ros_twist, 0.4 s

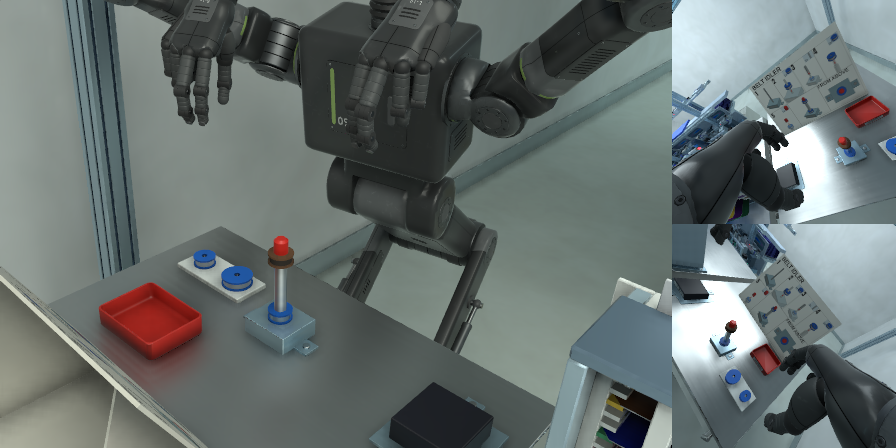R 463 -55 242, 1 0 -100, 97 23 1, 66, tips 15 6 124, 24 85 126, 6 88 125, -10 40 66, -21 39 59. L 515 228 297, 0 0 -100, -100 6 0, 66, tips 15 -6 124, 24 -85 126, 6 -88 125, -10 -40 67, -21 -39 60. Camera 1180 540 588, -76 -42 -49, -50 86 5

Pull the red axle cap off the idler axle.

right_twist: {linear: {x: 0.080, y: -0.051, z: -0.103}, angular: {x: 0.03, y: -0.04, z: 0.67}}
right_gripper: {position: 0.044}
right_thumb: {thumb_x: 0.000, thumb_y: 0.010, thumb_z: 0.000}
right_index: {index_x: 0.000, index_y: -0.005, index_z: 0.000}
right_middle: {middle_x: 0.000, middle_y: -0.012, middle_z: 0.000}
right_ring: {ring_x: 0.000, ring_y: 0.002, ring_z: 0.000}
right_little: {little_x: 0.002, little_y: 0.000, little_z: 0.000}
left_twist: {linear: {x: 0.079, y: -0.189, z: -0.073}, angular: {x: 0.00, y: 0.01, z: -0.17}}
left_gripper: {position: 0.041}
left_thumb: {thumb_x: 0.000, thumb_y: -0.016, thumb_z: 0.000}
left_index: {index_x: 0.001, index_y: 0.019, index_z: 0.000}
left_middle: {middle_x: 0.000, middle_y: 0.021, middle_z: 0.000}
left_ring: {ring_x: 0.000, ring_y: 0.000, ring_z: 0.000}
left_little: {little_x: 0.000, little_y: 0.000, little_z: 0.000}
